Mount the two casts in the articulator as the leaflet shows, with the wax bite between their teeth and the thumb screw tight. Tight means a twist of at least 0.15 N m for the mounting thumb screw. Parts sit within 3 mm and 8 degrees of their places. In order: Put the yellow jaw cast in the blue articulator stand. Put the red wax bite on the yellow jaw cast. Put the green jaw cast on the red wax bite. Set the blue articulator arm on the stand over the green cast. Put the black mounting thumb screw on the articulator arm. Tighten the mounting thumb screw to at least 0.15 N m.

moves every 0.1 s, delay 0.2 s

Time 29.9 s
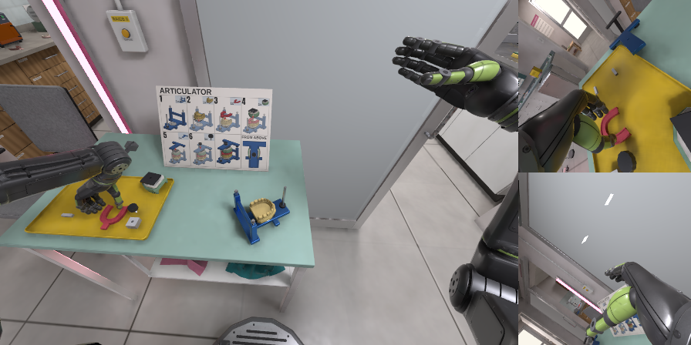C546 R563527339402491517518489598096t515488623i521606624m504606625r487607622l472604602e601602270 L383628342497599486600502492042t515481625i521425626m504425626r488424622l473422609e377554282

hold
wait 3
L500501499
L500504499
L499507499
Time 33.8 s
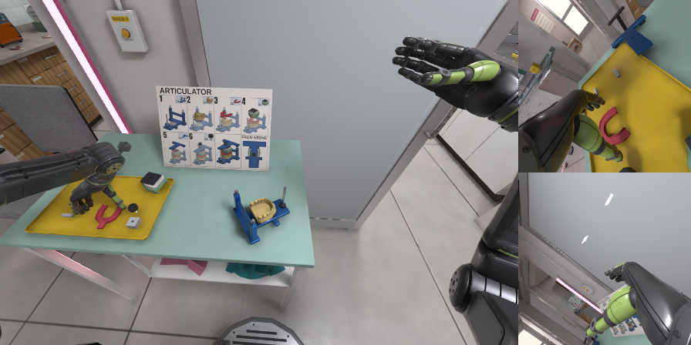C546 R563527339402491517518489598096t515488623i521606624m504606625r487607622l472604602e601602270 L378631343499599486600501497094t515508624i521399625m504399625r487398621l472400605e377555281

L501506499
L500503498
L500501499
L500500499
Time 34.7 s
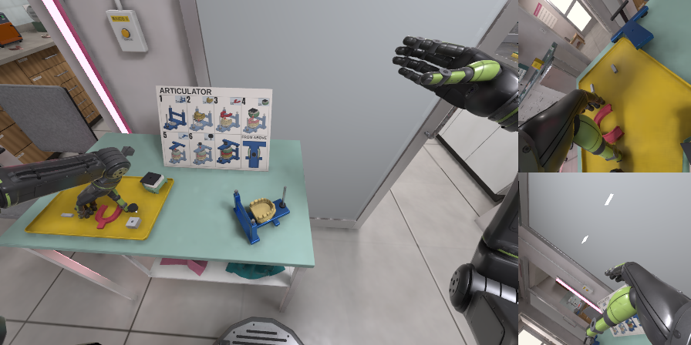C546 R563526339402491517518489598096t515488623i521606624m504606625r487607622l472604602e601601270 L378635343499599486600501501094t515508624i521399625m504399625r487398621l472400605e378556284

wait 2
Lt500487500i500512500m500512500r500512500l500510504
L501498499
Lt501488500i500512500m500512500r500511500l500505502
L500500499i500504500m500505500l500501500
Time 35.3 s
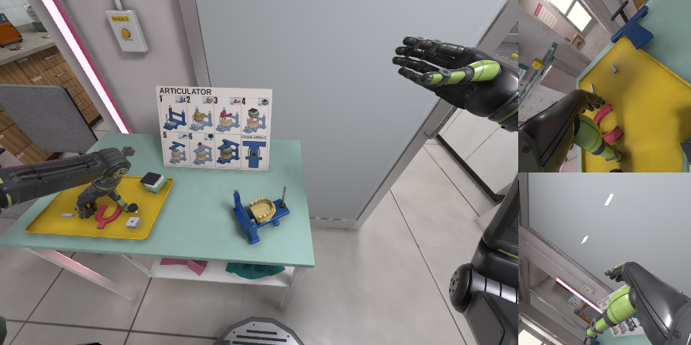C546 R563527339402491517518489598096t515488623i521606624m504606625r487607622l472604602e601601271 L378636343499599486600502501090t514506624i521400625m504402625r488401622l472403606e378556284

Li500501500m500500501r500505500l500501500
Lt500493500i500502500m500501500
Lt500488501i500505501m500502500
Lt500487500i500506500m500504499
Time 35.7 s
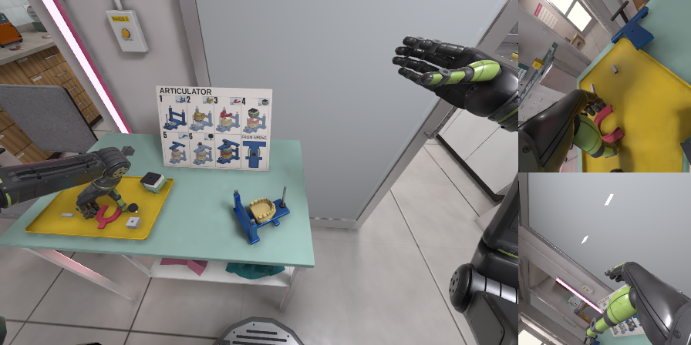C546 R563527339402491517518489598096t515488623i521606624m504606625r487607622l472604602e601601271 L378635343499599486600501501071t515496624i521410625m504411625r488413622l473414610e378556284

L500500499i500507500m500505499r500501500
Ll499497498
hold
Lm500505500
hold
L500497499t501490500i500505501
L500494499m500504500
L500486499t500491500
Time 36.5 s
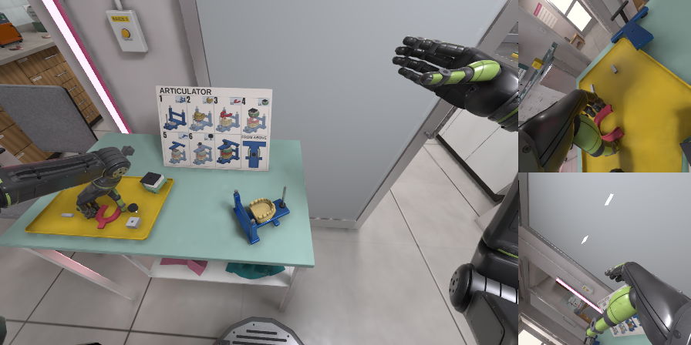C546 R563527339402491517518489598096t515488623i521606624m504606625r487607622l472604602e601601271 L378635343499599486600501501068t515494624i520410625m504411625r488416622l474417611e378556284

L501477499t500489500i500506500m500505500
L502467499500501500500
L503461499500502500500t500488500
L508461499500507500500l499497498
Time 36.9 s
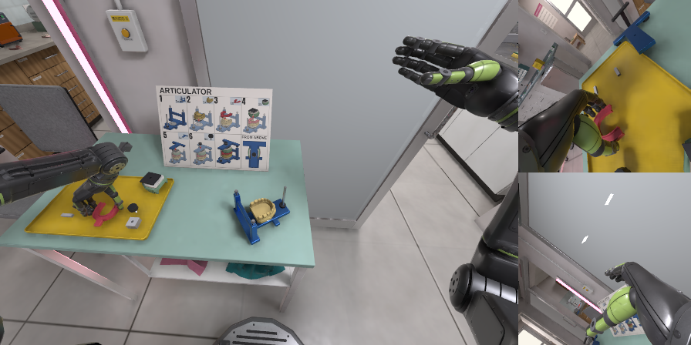C546 R563526339402491517518489598096t515488623i521606624m504606625r487607622l472604602e601601270 L379630343499599486600501501068t515494624i521410626m504410625r488416622l474417611e377554282

L514464499500513500500l499497498
L522471498500520500500e496488491
L528479497500526500500
L531484497500530500500
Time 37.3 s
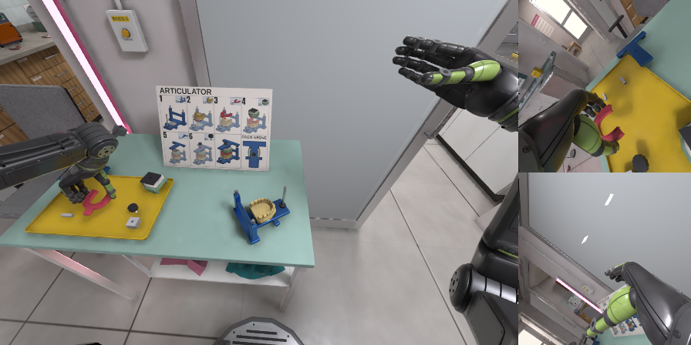C546 R563526339402491517518489598096t515488623i521606624m504606625r487607622l472604602e601601270 L382614343497599487599501490068t515494625i521410625m504410626r488416622l474417611e375550278

L533485497500532499500
L533487497500532499500
L533487497500532500500
L533488497500532500500
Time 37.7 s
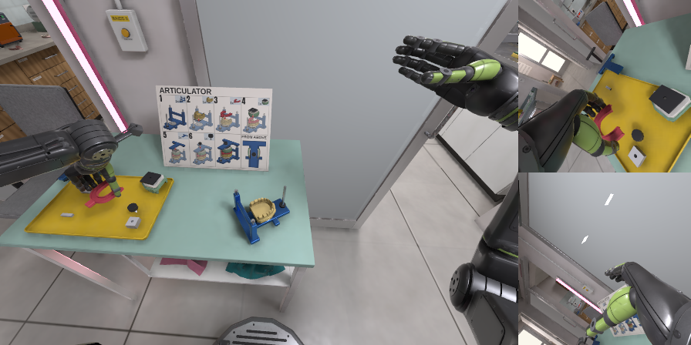C546 R563526339402491517518489598096t515488623i521606624m504606625r487607622l472604602e601601271 L394606342492599489586501449068t515494625i521410625m504410626r488416622l474417611e372547273

L533489497500532499500
L533489497500532499500
L532489496500532499500
L532490496501532499500e497496491
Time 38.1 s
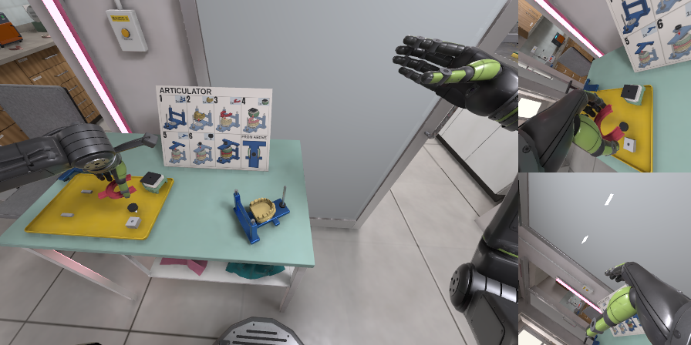C546 R563526339402491517518489598096t515488623i521606624m504606625r487607622l472604602e601601271 L408602341488599493552501415068t515494625i521410625m504410626r488416622l474417611e371547269

L532490497501532499500e498496494
L532491497500532499500
L532493496500532499500
L532493496500532499500
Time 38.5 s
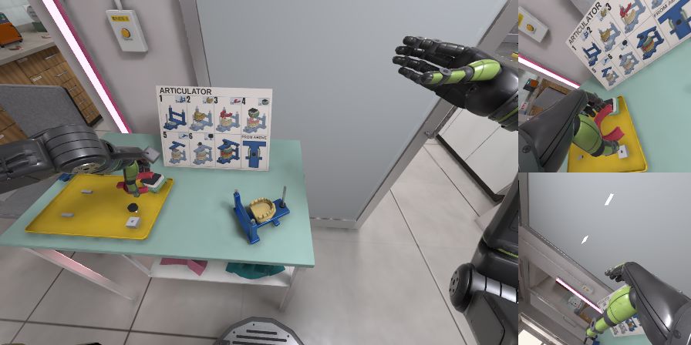C546 R563526339402491517518489598096t515488623i521606624m504606625r487607622l472604602e601601271 L422598340486599500506501400068t515494625i521410625m504410626r488416622l474417611e369546266

L532494497500532499500
L532495497500532499500
L531496497501532499500
L531497497501532500500t499489499m501505499l499497498
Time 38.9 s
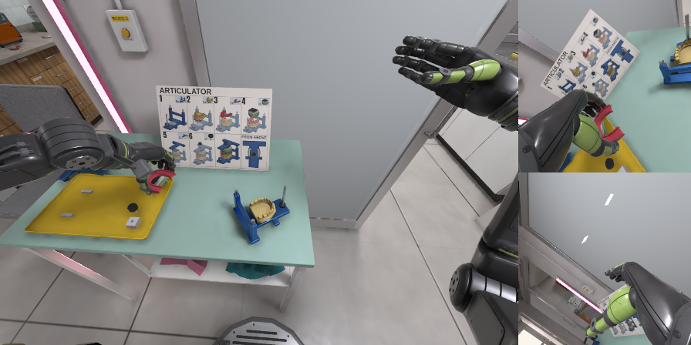C546 R563526339402491517518489598096t515488623i521606624m504606625r487607622l472604602e601601271 L436595339488599506458500409068t515494625i521410625m504410626r488416622l474417611e370546267

L531498497500532500500e509493519
L531498498500532499500
L531498498500532499500
L531499497500531500500t500491500i500505500l499496498
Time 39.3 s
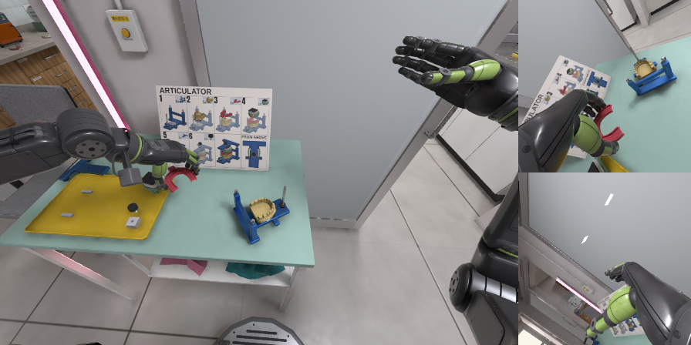C546 R563526339402491517518489598096t515488623i521606624m504606625r487607622l472604602e601601271 L450594338492599510421500439068t514494624i521410625m504410625r488416622l474417611e373544274

L531499497501532500500t500492500l499496498
L531500497501532500500t501493500i500504500m500504500
L531500498500532500500
L531499498500532500500i500503500l499497498e529501533
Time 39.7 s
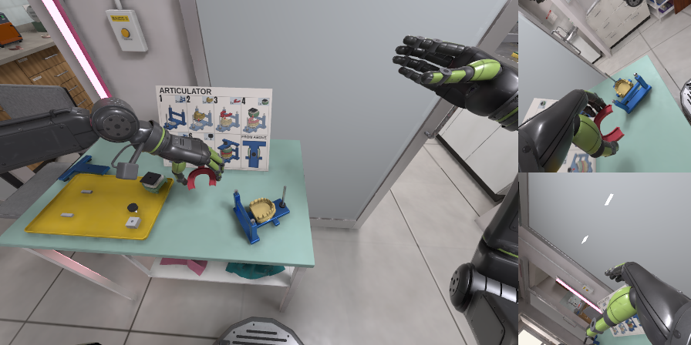C546 R563526339402491517518489598096t515488623i521606624m504606625r487607622l472604602e601601271 L464594337498599512401500483068t514494624i521411625m505410625r488416622l474417611e379543285

L531499498500532499500t500493501l499497498
L531499497500532499500l499497498
L531500497501532500500l499496498
L531499498501532500500t501490500i500505501l499496498e543503529
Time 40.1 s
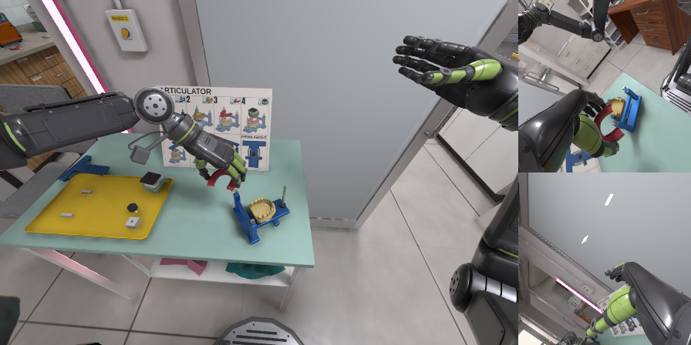C546 R563526339402491517518489598096t515488623i521606624m504606625r487607622l472604602e601601270 L478594336504599511405501531069t514494624i521410625m504410625r488416622l474417611e391545299

L531500498500532500500t501488500i500506501m500505500e547502527
L528503498500529500500
L524508497500525500500
L517515498501518500500l499497498
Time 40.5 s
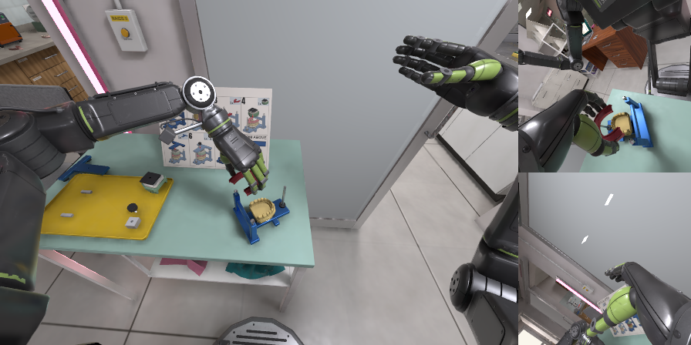C546 R563526339402491517518489598096t515488623i521606624m504606625r487607622l472604602e601601270 L491594335509599507430501572068t515494625i521410626m504410625r488416622l474417611e409547311

L510521498501512500500
L503528498e512513504
L500532499e505513501
L499530499501500500500
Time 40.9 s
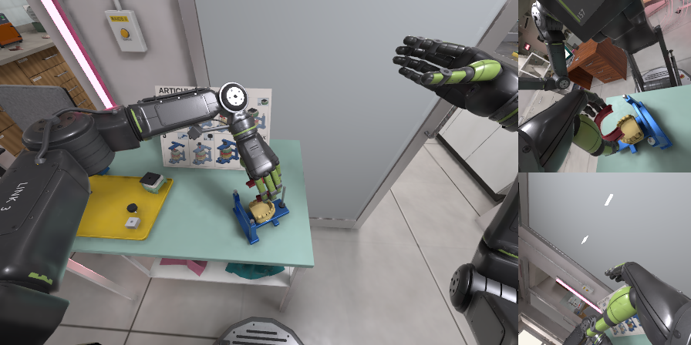C546 R563527339402490517518489598096t515488623i521606624m504606625r487607622l472604602e601601270 L500601334511599504454501589068t515494625i521410626m504411625r488416622l474417611e423551316

L499525499
L499517499
L499510498
L499504499
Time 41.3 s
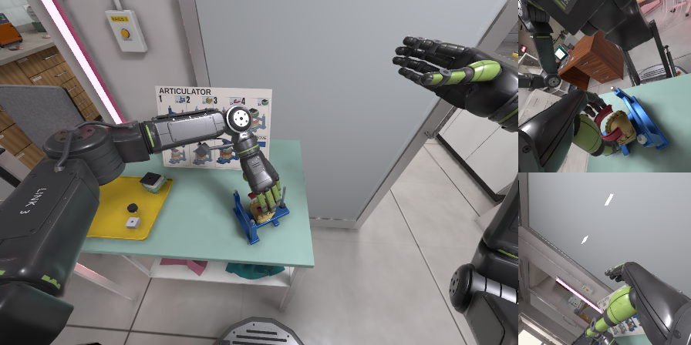C546 R563527339402491517518489598096t515488623i521606624m504606625r487607622l472604602e601602270 L500614334511599505456501590068t515494625i521410626m504411625r488416622l474418611e424557316

L499501499
hold
hold
hold
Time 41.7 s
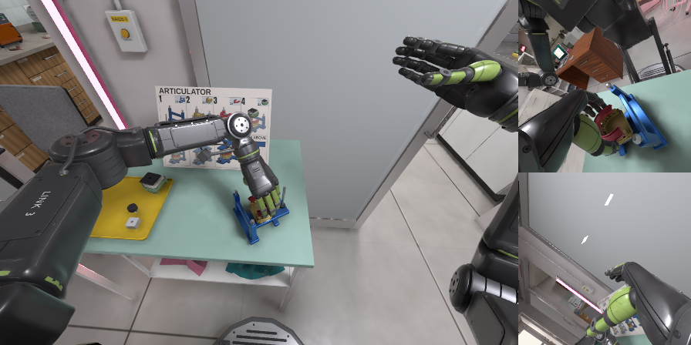C546 R563527339402491517518489598096t515488623i521606624m504606625r487607622l472604602e601602270 L500617334511599505455501590068t515494625i521410626m504411625r488416622l473418611e425559316

hold
L498499499
L497499499
hold
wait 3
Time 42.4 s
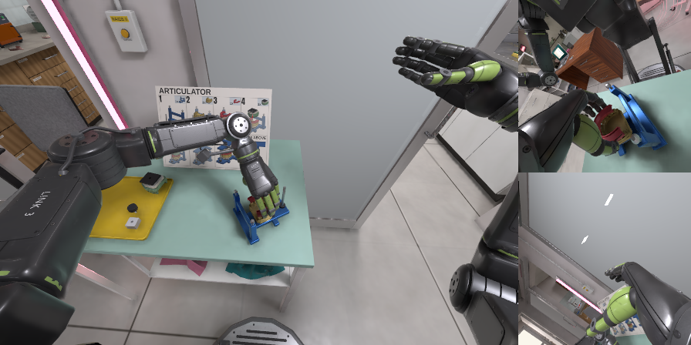C546 R563527339402491517518489598096t515488623i521606624m504606625r487607622l472604602e601602270 L500617334511599505455501590068t515494625i521410626m504411625r488416622l473417611e424559316

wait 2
L499500498
L500502498500499499500t502488499i499506500l499497498
L500504499
L499504499
L499504499
L499504499t499490500l499496498
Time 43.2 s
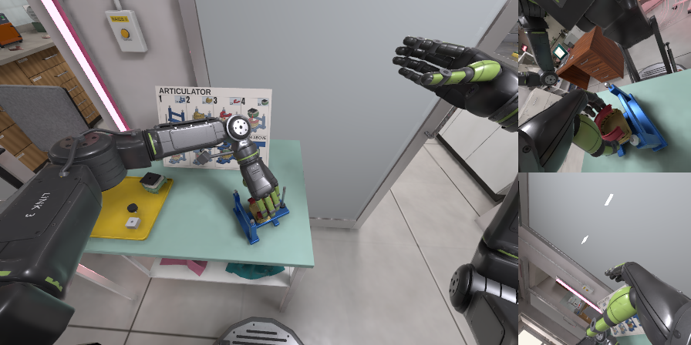C546 R563527339402491517518489598096t515488623i521606624m504606625r487607622l472604602e601602270 L500618334512599505455501589068t516493624i521410626m504410626r488416622l473417611e424560316

L499503499
L499503498
L499502498
L499499499t500490500i500505500m500504499l499497498
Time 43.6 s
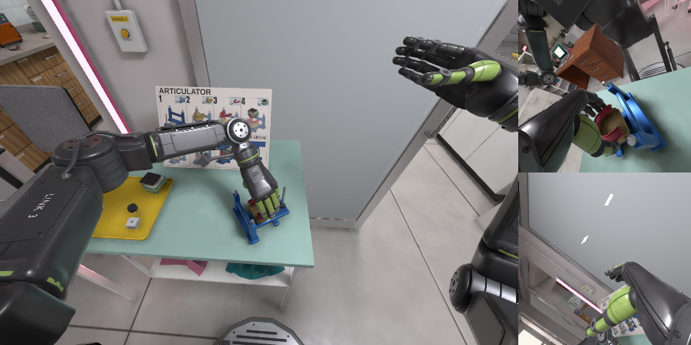C546 R563527339402491517518489598096t515488623i521606624m504606625r487607622l472604602e601602270 L500620334512599505455501589068t515494624i521410626m504411626r488416622l473417611e424561316

Ll499497498
Ll499497498
Lm500504500l499497498
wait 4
Lt500491500l499496498
hold
hold
L499498499t500496500i500502500m500502500l500498499
L499497499t500499500i500500501m500500501l500501500
L499497499t500502500i500498500m500498500r500498500l500498500
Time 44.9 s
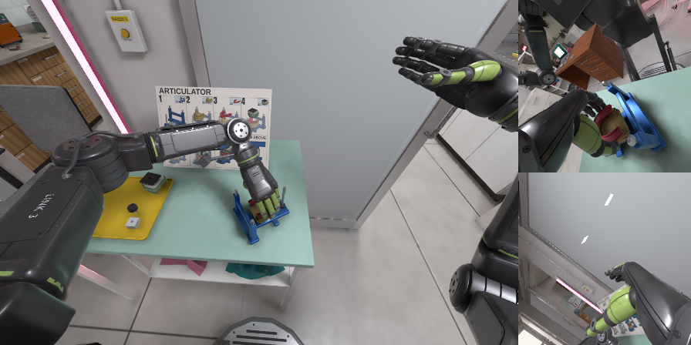C546 R563527339402491517518489598096t515488623i521606624m504606625r487607622l472604602e601602270 L500620334512599505455501589069t515494624i521410625m504411625r488416622l473417611e424561316

L499497499t500504500i500496500m500496500r500495500l499494499
L499496499t500512500i500490499m500490499r500487500l499489497
L499493499t500512500i500492500r500488500l499487496
L499486499t500507500r500490500l500490496
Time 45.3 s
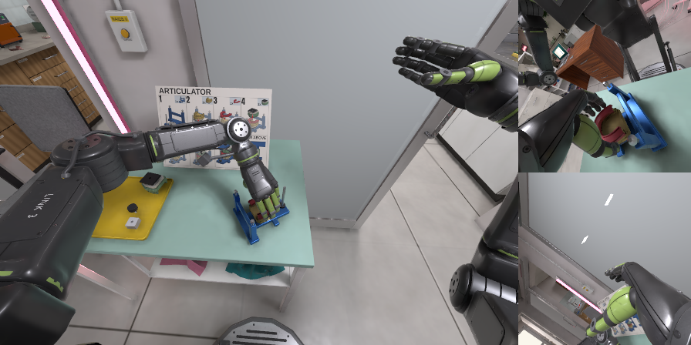C546 R563527339402490517518489598096t515488623i521606624m504606625r487607622l472604602e601602270 L500619334512599505455501589076t515497624i521407626m504407625r488412622l473416611e424561316

L499478499r500495500l499491496
L499470499
L498463500500499500500l499494497e497482500
L495463501500497499500e493479499
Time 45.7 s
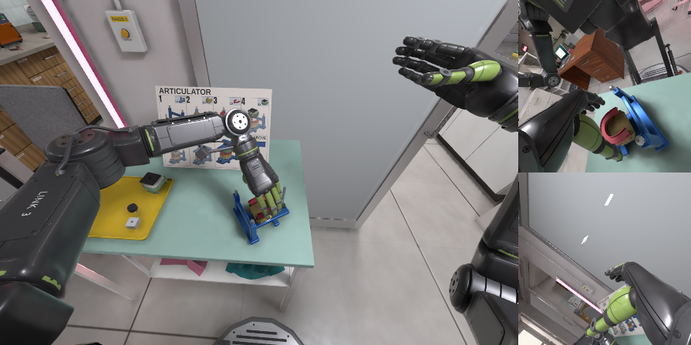C546 R563527339402491517518489598096t515488623i521606624m504606625r487607622l472604602e601602270 L500612334512599505455501589093t515507624i521400625m504400625r487400622l473405607e423559316

L490465502500494499500
L482473504501488498500
L473482507502481497500
L463491511503474496500
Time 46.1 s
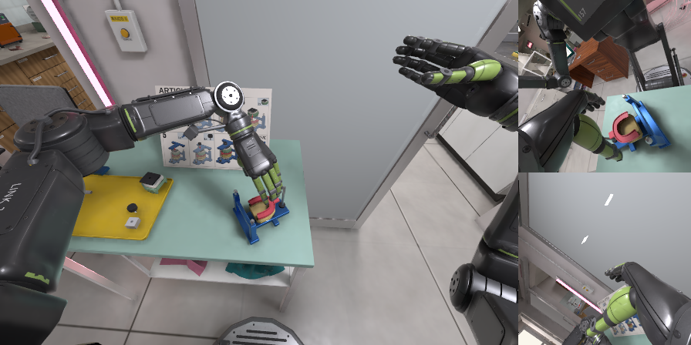C546 R563526339402490517518489598096t515488623i521606624m504606625r487607622l472604602e601601270 L497597335512599506449501586092t515507624i521400626m504399625r487399622l473403606e420550315

L458497512503470496500
L456499512504469496500e451498467
L456499513505468496500
L457499513505468497500
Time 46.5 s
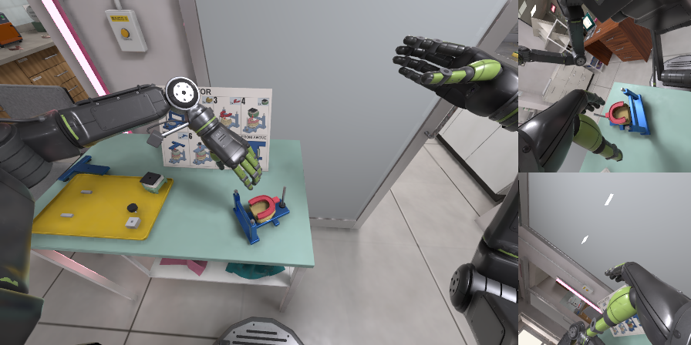C546 R563526339402491517518489598096t515488623i521606624m504606625r487607622l472604602e601601270 L482594341514598516419502559092t515507624i521400626m504399625r487399622l473403606e401549306

L458500512505468498500
L459499513506468499500
L458499513506468499500
L458501513506468500500e481496470
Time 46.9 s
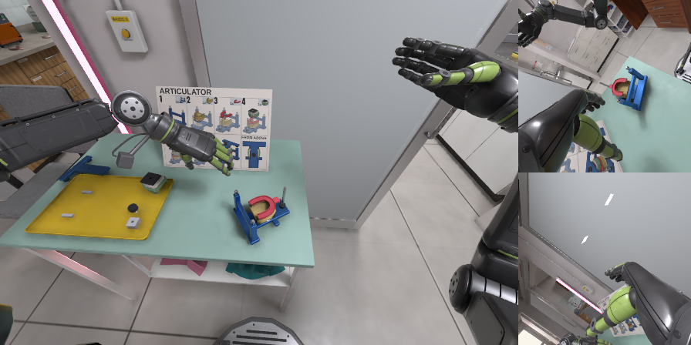C546 R563527339402491517518489598096t515488623i521606624m504606625r487607622l472604602e601602270 L464595348507596529401502514092t515507624i521400626m504399625r487399622l473403606e383549291

L459503513506468501500e485495474
L460506513505469501500
L460509514505468502500
L460513514505468503500
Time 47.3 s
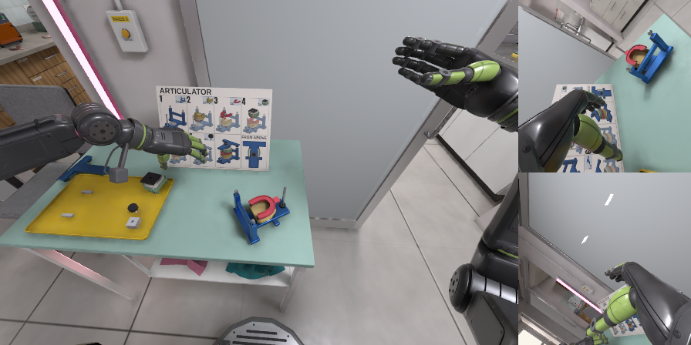C546 R563527339402491517518489598096t515488623i521606624m504606625r487607622l472604602e601602270 L445596355490592537406503467092t515507624i521400626m504399625r487399622l473403606e374548278

L460516514505468504500
L460519515504468505500
L460521516504468505500
L462524515503470505500
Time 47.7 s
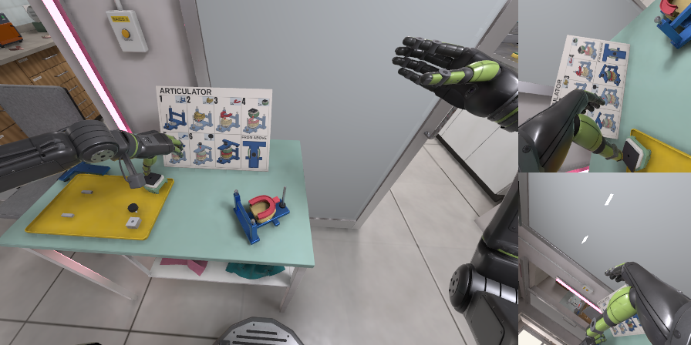C546 R563527339402491517518489598096t515488623i521606624m504606625r487607622l472604602e601602271 L426602362469589534432504427092t515507624i521400626m504399625r488399622l473403606e372550273

L465525513503473505500
L473524510502479505500
L483522506501486504500e508506514
L491517502500492502500e506504510
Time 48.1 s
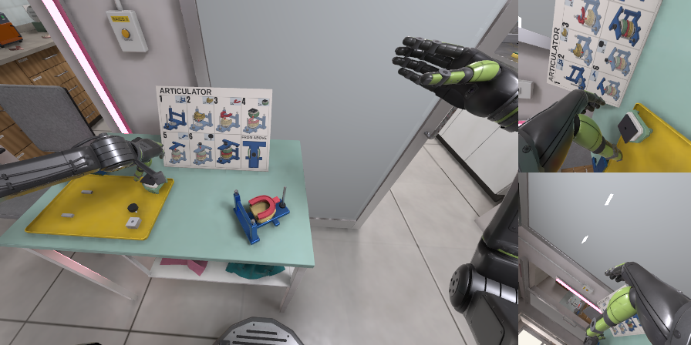C546 R563527339402491517518489598096t515488623i521606624m504606625r487607622l472604602e601602270 L410612368452585521468505406092t515507624i521400626m504399625r487399622l473403606e374553277

L497511500e503503505
L500505499
hold
hold
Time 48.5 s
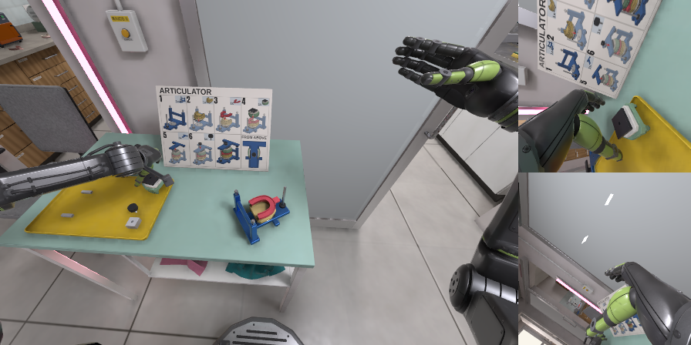C546 R563526339402491517518489598096t515488623i521606624m504606625r487607622l472604602e601601270 L406619369448584516477505403092t515507624i521400626m504399625r488399622l473403606e377555281

L500499499
hold
hold
L501499499
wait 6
L500501499
L500504498
L501509497
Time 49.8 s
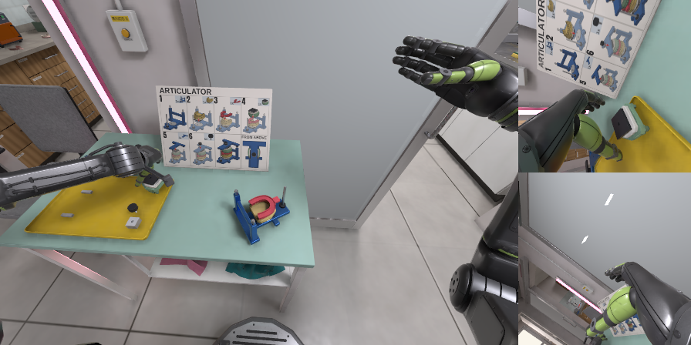C546 R563526339402491517518489598096t515488623i521606624m504606625r487607622l472604602e601601270 L407619369448584516477505403092t515507624i521400626m504399625r488399622l473403606e377556282

L501513497
L500515498
L500516498
L501515498
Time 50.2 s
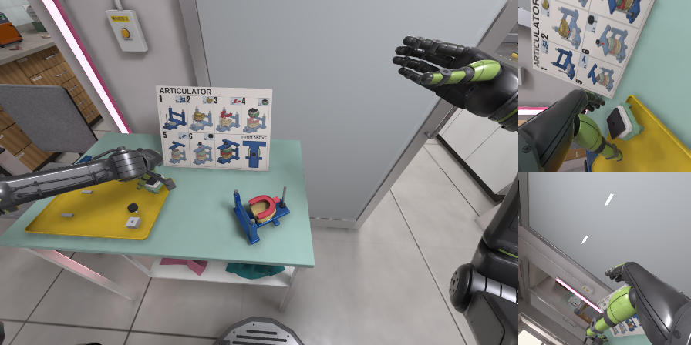C546 R563526339402491517518489598096t515488623i521606624m504606625r487607622l472604602e601601270 L407623369448584516477505403092t515507624i521400626m504399625r488399622l473403606e377557282

L501514498t500494500i500506500m500507501r500505500l499506503
L500510499t500488500i500512500m500513501r500511500l499511503
L500506499i500511500m500512501r500511500l500506502
Lt500490500i500510500m500510500r500511500l500504500
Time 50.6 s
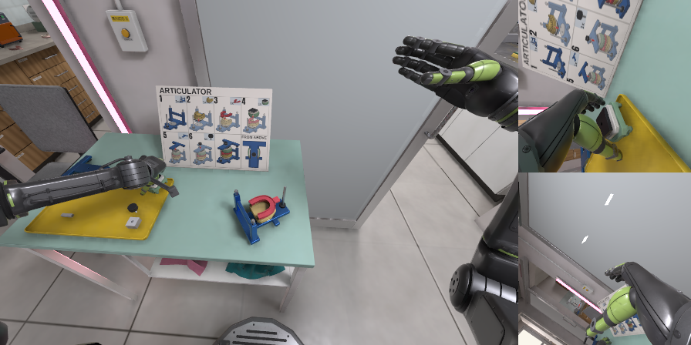C546 R563526339402491517518489598096t515488623i521606624m504606625r487607622l472604602e601601270 L407630369448584516477505403089t515505625i521402626m504401625r488400622l473405607e378560283

Lt500496500i500498500r500505500l499499499
Lt500499500i500499500m500500499r500505500l499499499
Lt501488500i500505500m500502499l499498498
L500499499t501475498i500513500m500506499
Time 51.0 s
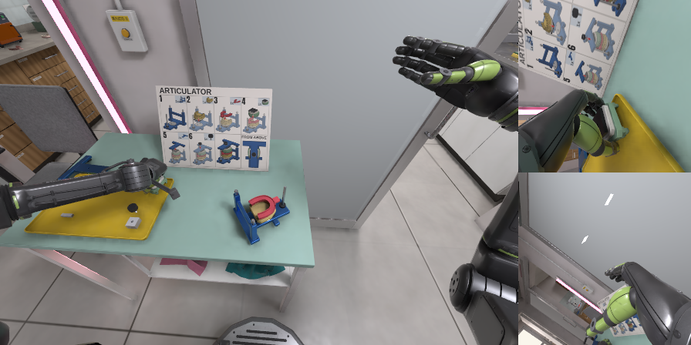C546 R563526339402491517518489598096t515488623i521606624m504606625r487607622l472604602e601601270 L407632369448584516477505403067t515495625i521412626m504413626r488414622l473417611e378561283

Lt502468496i500517499m500510499
hold
Lt502470495i499519498m501512498r500502500l500501500
Lt501472496i499518499m501511499
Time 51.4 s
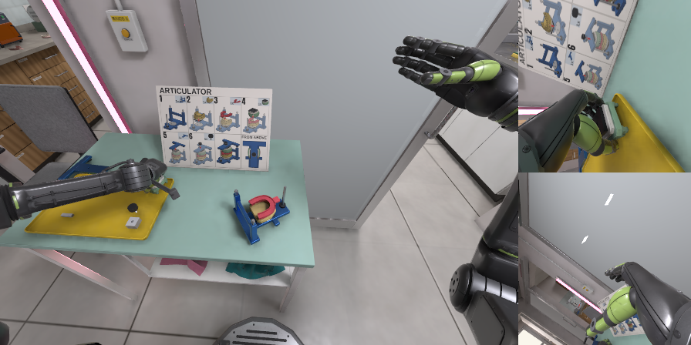C546 R563526339402491517518489598096t515488623i521606624m504606625r487607622l472604602e601601270 L407632369448584516477505403064t515492625i521412626m504412625r488417622l473416609e379561283

Lt501474496i499517499
Lt501475497i500516499m501510499l500501500
Lt501476497i500515499
Lt501478497i499514499m501509499
L501497499
L501493499t501479498i499513500
L500484499t501480498m500508499
L501475499t501481498i499512499
L504466498501502500500e497486497
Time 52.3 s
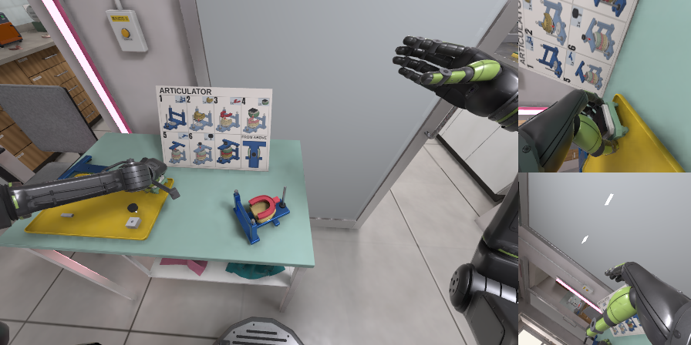C546 R563526339402491517518489598096t515488623i521606624m504606625r487607622l472604602e601601270 L407631368448584516477505403064t515492624i521412625m504413625r488418622l473417609e378560283

L508460496501505500500i499512500
L517459493500512500500t500482499m501507500
L526462490499518500500t500483499i499511500
L535467486500525500500
